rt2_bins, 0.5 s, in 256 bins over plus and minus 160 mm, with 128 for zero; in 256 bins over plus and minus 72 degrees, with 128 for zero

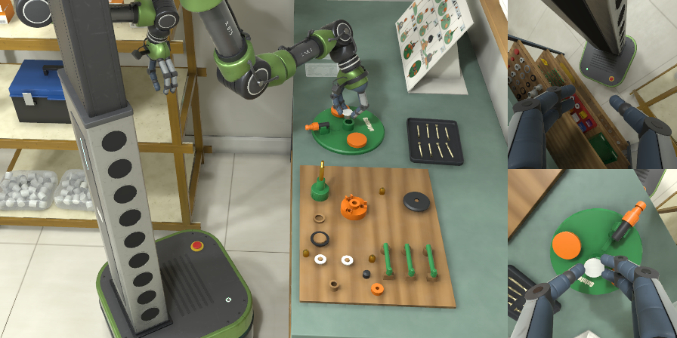R 558 -146 944, -1 0 -100, -40 92 0, 22, tips 0 -19 145, 12 20 147, -12 20 146. L 117 190 962, -9 -39 -92, -24 90 -36, 49, tips 0 34 146, 12 -32 146, -12 -33 147. Base. Camera -351 -1330 2118, 33 64 -69, 89 -46 -1

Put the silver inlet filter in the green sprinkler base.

0 134 132 117 128 128 128 241 128 128 128 128 128 128 128 128 128 128 128 128 128 128 128 154 128 128 128 128 128 128 128 128 128 128 128 128
